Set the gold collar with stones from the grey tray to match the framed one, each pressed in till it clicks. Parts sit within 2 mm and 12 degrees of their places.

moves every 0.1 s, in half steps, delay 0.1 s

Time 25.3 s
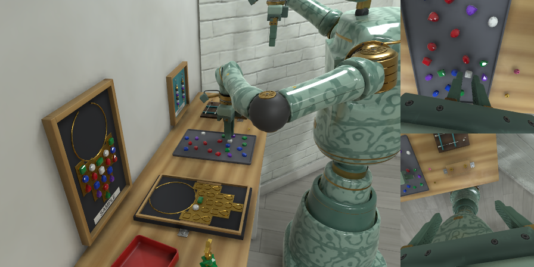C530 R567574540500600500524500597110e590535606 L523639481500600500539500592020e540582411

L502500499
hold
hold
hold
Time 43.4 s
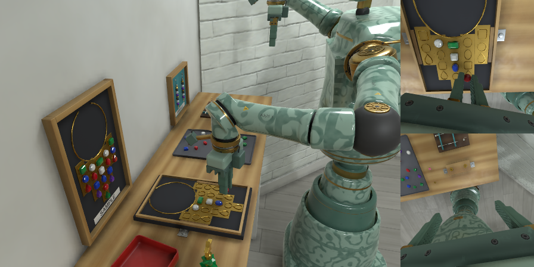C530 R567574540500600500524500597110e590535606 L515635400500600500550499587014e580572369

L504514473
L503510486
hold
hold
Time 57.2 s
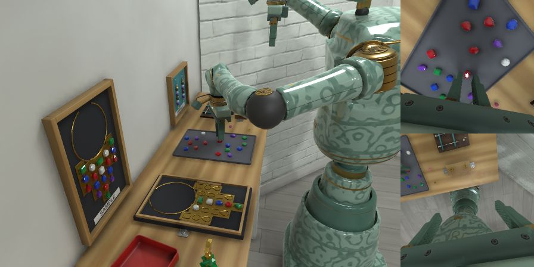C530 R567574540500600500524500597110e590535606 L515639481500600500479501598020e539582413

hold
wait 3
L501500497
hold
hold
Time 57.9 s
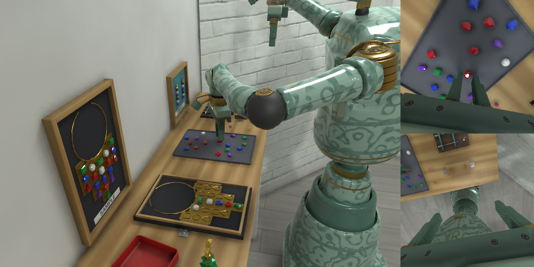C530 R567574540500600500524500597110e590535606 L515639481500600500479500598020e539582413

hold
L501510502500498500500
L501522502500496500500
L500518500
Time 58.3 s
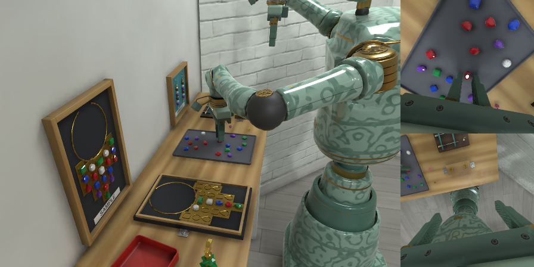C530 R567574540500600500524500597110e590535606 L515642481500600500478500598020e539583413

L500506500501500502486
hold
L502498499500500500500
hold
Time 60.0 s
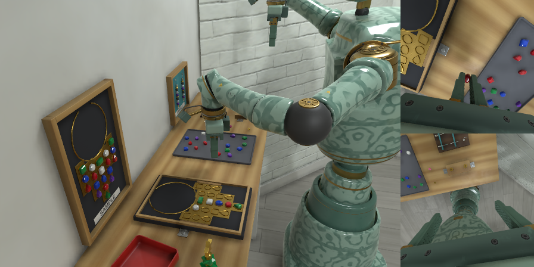C530 R567574540500600500524500597110e590535606 L508632438500600501502499600011e559577383

L484498385500518500500
L483500388500518500500
L485504394498518501500
L485508403498516501500
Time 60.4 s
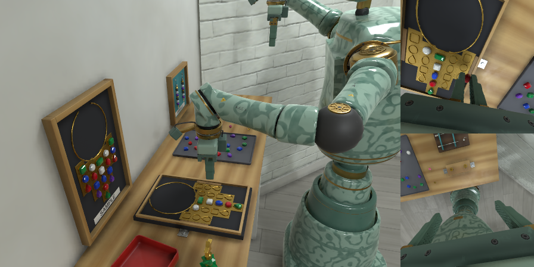C530 R567574539500600500524500597110e590535606 L504632412500600501516499599011e568576375

L487512420500514500500
L492514439500510500500
L495514458498506501500
L498514475498504501500
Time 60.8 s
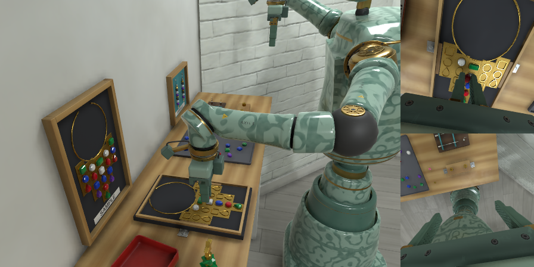C530 R567574539500600500524500597110e590535606 L501636395500600501525499597011e571576374

L501508490
L499502498
hold
hold
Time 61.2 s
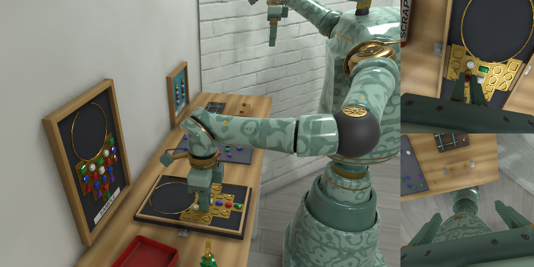C530 R567574540500600500524500597110e590535606 L501637394500600500526500597011e571576374

hold
hold
L501498502
hold
L501498502
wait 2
L500506500
L500514500500502500500
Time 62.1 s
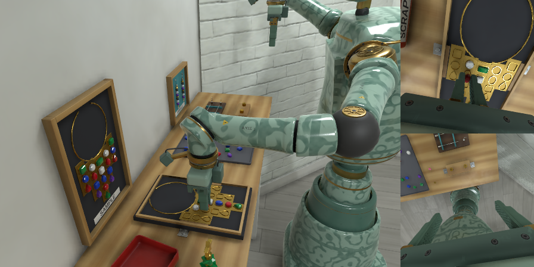C530 R567574540500600500524500597110e590535606 L501637394500600500526500597011e571576374

L500514500
L501510502
hold
L503502501500500500510
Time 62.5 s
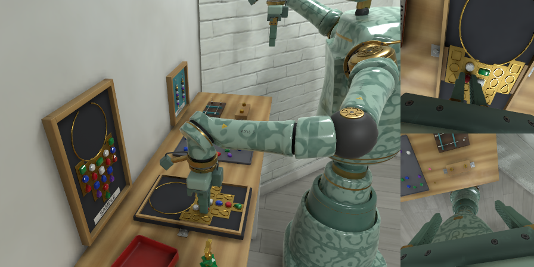C530 R568574539500600500524500597110e590535606 L501640394500600500527500596011e570577374

L503502501500500500507
hold
hold
L500498500
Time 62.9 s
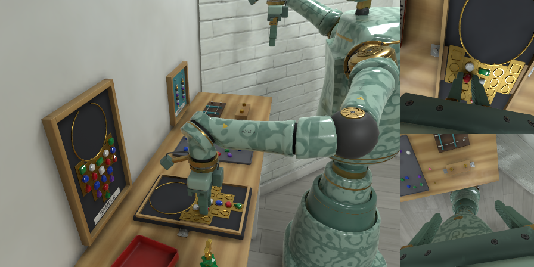C530 R567574540500600500524500597110e590535606 L501640394500600500527500596018e571577374

L500490500
L500482500
L502484499
hold
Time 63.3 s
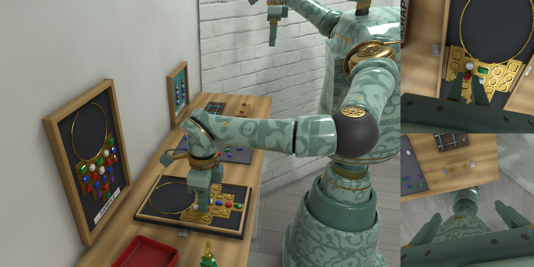C530 R568574540500600500524500597110e590535606 L501637394500600500527500596018e571576374

hold
L501500502500500500482
hold
hold
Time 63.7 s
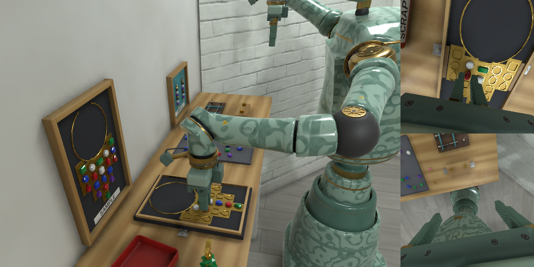C530 R567574540500600500524500597110e590535606 L501637394500600500527500596000e571576374

hold
L500500500
L500510500
L502520499
L502522499
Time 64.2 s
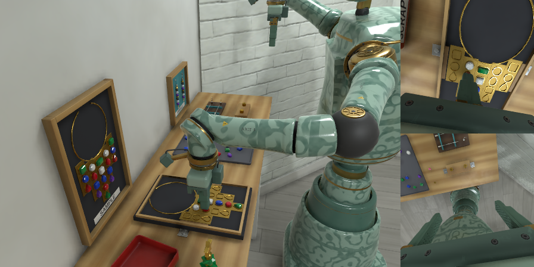C530 R568574540500600500524500597110e590535606 L501638394499600500527500596000e571577374

L502528499
hold
hold
L502532499
L502536499
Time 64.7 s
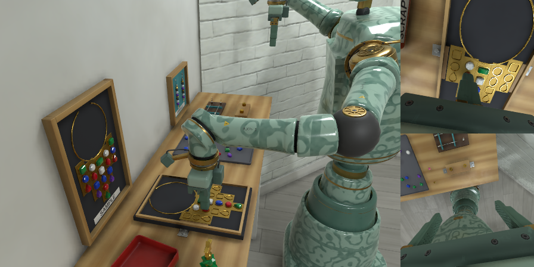C530 R568574540500600500524500597110e590535606 L501638394499600500526500596000e571577374

hold
hold
L502508499
L501484502
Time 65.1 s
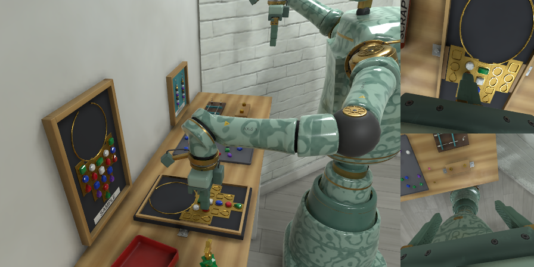C530 R568574540500600500524500597110e590535606 L501638394499600500527500596000e571577374

L497472518502496499500
L494470539500494500522
L488478574500490500500
L478486604500484500500
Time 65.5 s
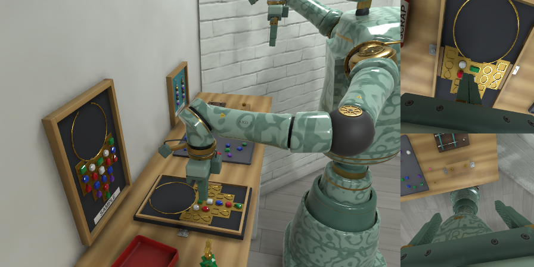C530 R568574540500600500524500597110e590535606 L499632406500600500520500598022e567577376

L474494616500482500500
L476498619500482500500
L478498618500482500500
L479500615500482500500
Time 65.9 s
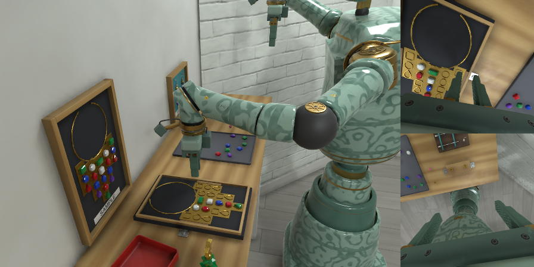C530 R568574540500600500524500597110e590535606 L493632432500600500506500600022e554579388

L478500618501482502500
L477502617501482502500
L480506610501482502500
L482512599500484500500
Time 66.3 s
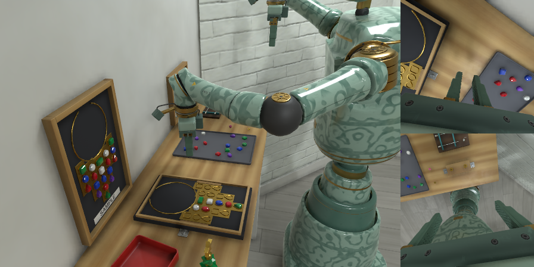C530 R567574540500600500524500597110e590535606 L489633455500600500494500600022e542580405

L485518581500488500500
L488524562501490502500
L492526540
L496522524503498501500
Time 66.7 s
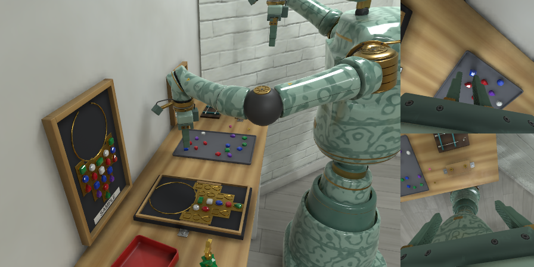C530 R567574540500600500524500597110e590535606 L486638470500600500487500599022e538582418

L499512510
L502504503500498500500
hold
hold
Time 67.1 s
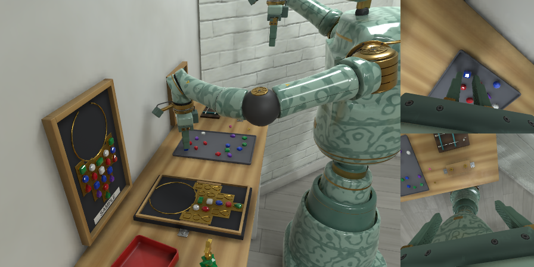C530 R567574540500600500524500597110e590535606 L486639471500600500485500599022e537583419

hold
hold
hold
L501500497
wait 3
L500510500
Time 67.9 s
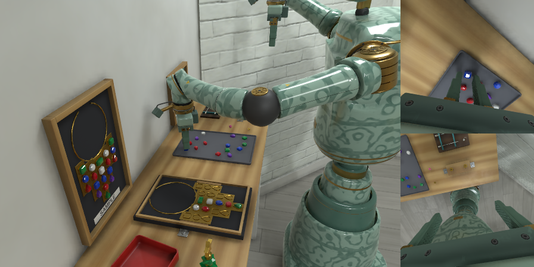C530 R567574540500600500524500597110e590535606 L486639470500600500485500599022e537583419

L498520501
L500514500
L500504500501502502485
hold
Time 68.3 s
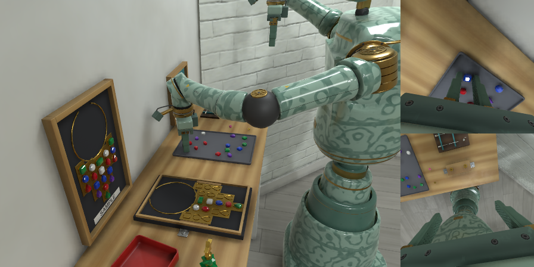C530 R567574540500600500524500597110e590535606 L485642470500600500486500599014e538584419

L502498499500500500500
hold
L500496500
L501486502
L502472499
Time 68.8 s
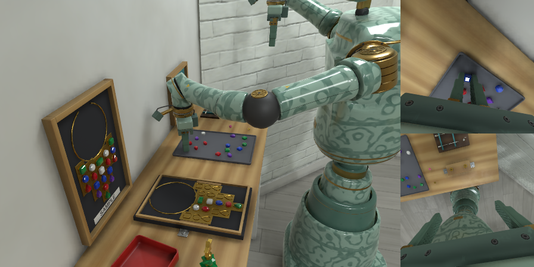C530 R567574540500600500524500597110e590535606 L485642470500600500486500599014e538584419

L505464482500502500500
L510464460500506500500
L521468425500512500500
L529474394500516500500
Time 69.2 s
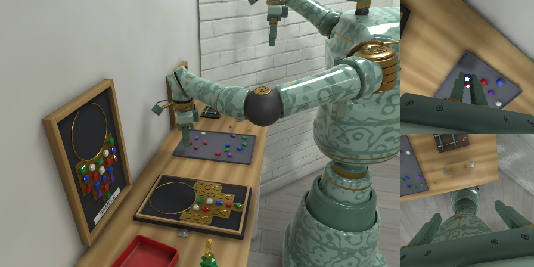C530 R567574540501600500524500597110e590535606 L488634461499600500491500600014e540580410

L534486379501518497500
L536496378499518498500
L534498379499518498500
L536500378499518498500
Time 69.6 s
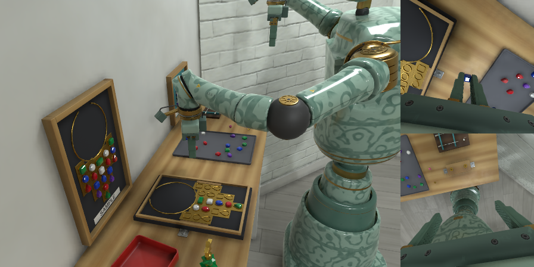C530 R567574540501600500524500597110e590535606 L495632435500600501505500600014e553579389

L536500378499518498500
L534500379499518498500
L532502387499516498500
L528506399500514500500
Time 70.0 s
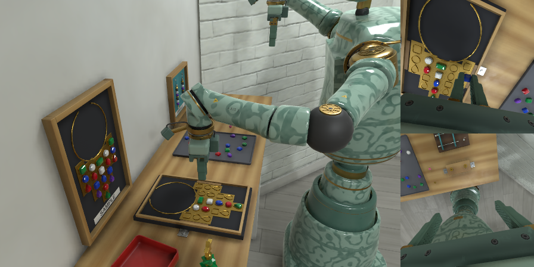C530 R567574539500600500524500597110e590535606 L502632409500600500518500598014e567576376

L524510418500512500500
L519514436500510500500
L513516456498506501500
L507514474498504501500
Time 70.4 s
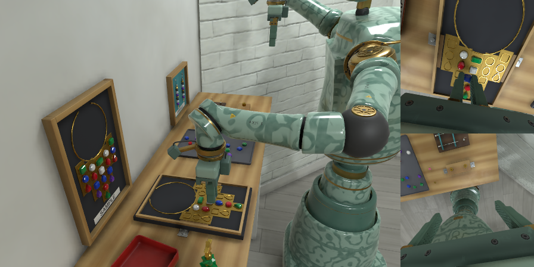C530 R567574539500600500524500597110e590535606 L506635395500600501525499597014e575575371

L504508488
L502502496
hold
hold
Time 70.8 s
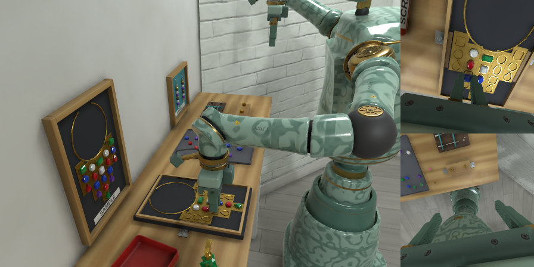C530 R567574540500600500524500597110e590535606 L507637392500600500526500597014e576575370

hold
hold
L499498503
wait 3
L501508502500498500500
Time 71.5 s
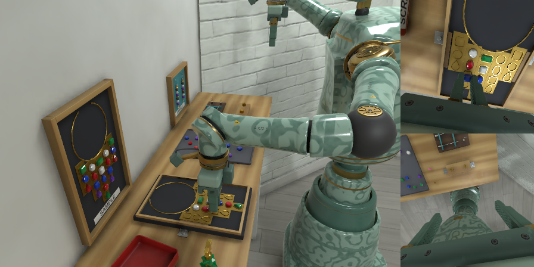C530 R567574540500600500524500597110e590535606 L507637393500600500526500597014e576575371

L501516502
L503516501
L503510501
L501504502
